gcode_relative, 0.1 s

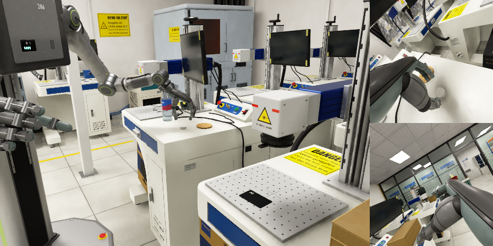R 575 -521 1107, 95 22 -24, 31 -85 43, 114, tips 18 -13 147, 25 124 148, 5 125 149, -15 125 145, -33 123 122. L 554 494 830, 0 0 -100, -99 -17 0, 60, tips 18 -17 148, 28 -95 149, 8 -95 149, -12 -48 79, -25 -46 71. Camera 907 -909 1236, -23 93 -29, 97 23 -3

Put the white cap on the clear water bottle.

T2 G91 G1 X-0.2 Y0.1 Z-4.3 A0.0 B0.0 C0.0 S59.2
T2 M100 (thumb) -0.2 -1.2 -0.2
T2 M100 (middle) 0.0 1.0 0.0
